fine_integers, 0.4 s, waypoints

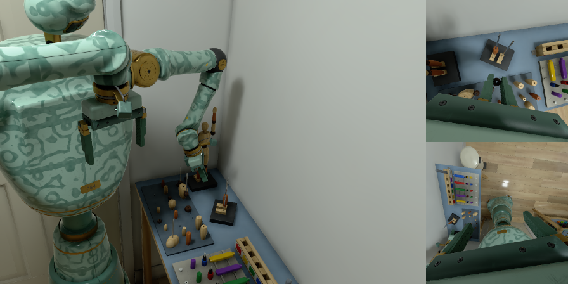R 348 -18 645, 0 1 -100, 0 -100 -1, 110. L 89 495 190, 27 28 -92, 74 -67 2, 16. Base. Camera 965 -336 1080, -61 60 -51, 67 74 7
34790,-1805,64526,-31365,-8,4,11000,8940,49512,19028,-26888,-11951,-5546,1636,0,0,0

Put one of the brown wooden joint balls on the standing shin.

34760,-1816,64539,-31363,-7,7,11000,14001,56800,21304,-28029,-9696,-5801,45,0,18,-5
